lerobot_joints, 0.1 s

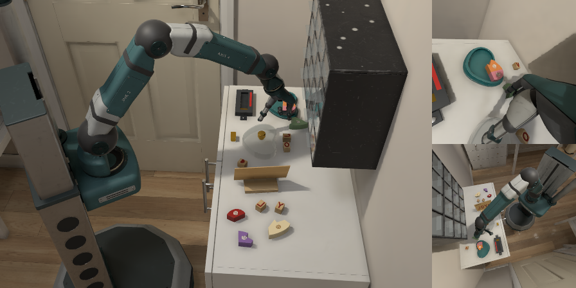R joints 8 30 93 35 0, 632 -65 849, -26 4 -97, 96 -14 -26, 67, tips 15 -9 124, 15 103 125, 7 44 74. Torso joints 481. Base. Camera -44 -1013 1855, 31 65 -70, 89 -45 -2
{"j1.pos": 8.0, "j2.pos": 29.8, "j3.pos": 93.0, "j4.pos": 35.3, "j5.pos": 0.2, "grip.pos": 70, "thumb_x.pos": 15.4, "thumb_y.pos": -9.0, "thumb_z.pos": 123.8, "index_x.pos": 15.2, "index_y.pos": 102.5, "index_z.pos": 124.8, "middle_x.pos": 6.6, "middle_y.pos": 43.8, "middle_z.pos": 73.7, "t1.pos": 481.4, "forward.pos": 0.0, "left.pos": 0.0, "turn_left.pos": 0.0}

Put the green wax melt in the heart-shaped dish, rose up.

{"j1.pos": 7.9, "j2.pos": 29.8, "j3.pos": 92.6, "j4.pos": 34.6, "j5.pos": -2.9, "grip.pos": 63, "thumb_x.pos": 15.4, "thumb_y.pos": -1.0, "thumb_z.pos": 124.8, "index_x.pos": 15.2, "index_y.pos": 96.5, "index_z.pos": 125.8, "middle_x.pos": 6.6, "middle_y.pos": 43.8, "middle_z.pos": 73.1, "t1.pos": 481.4, "forward.pos": 0.0, "left.pos": 0.0, "turn_left.pos": 0.0}
